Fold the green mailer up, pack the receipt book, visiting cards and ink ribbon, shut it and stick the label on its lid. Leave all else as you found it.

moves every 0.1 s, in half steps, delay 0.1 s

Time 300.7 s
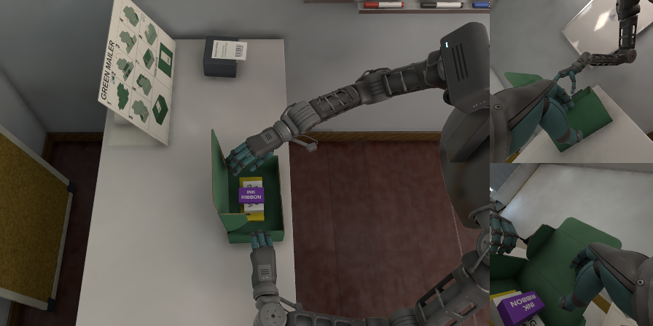C563 R503803401443574465437433461063t515508624i521586625m504586625r487589622e609820481 L513821349489573568505568427050t515485624i521420626m504421626r487420622e604813291

R495406493506506490500r500500499 Lm500518496
R472396489509502487500
R461392489509500484500r500499500 Li500521496
R460392488509500484500r500497500
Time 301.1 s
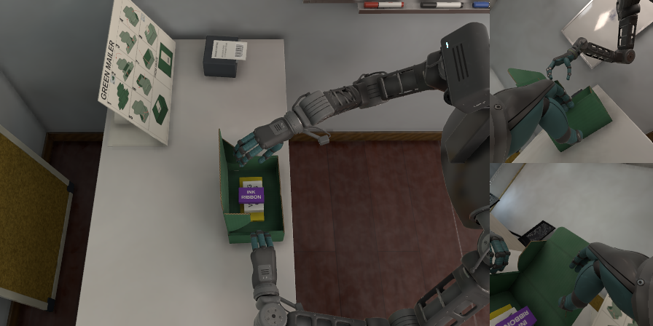C563 R505786400447579471430439462063t515508624i521586625m504586625r487589621e599816475 L513821349489573568505568427050t515485624i521421626m504421625r487420622e604813291

R458402490509500484500 Lm500517496
R454418491508500485500
R442448493508500485500
R436480497508500488500r500500501e455434481
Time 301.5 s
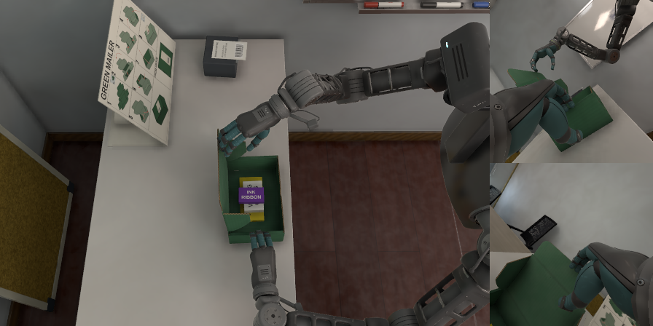C563 R496766398456586476424450458063t515508624i521586625m504586625r487586621e580800468 L513821349489573568505568427049t515485624i522421626m503422625r487420622e604813291

R450516499506500490500e477462496
R477540501504502493500 Li498521495m500516497
R510546501503502494500
R533536500501500496500 Lm501515497
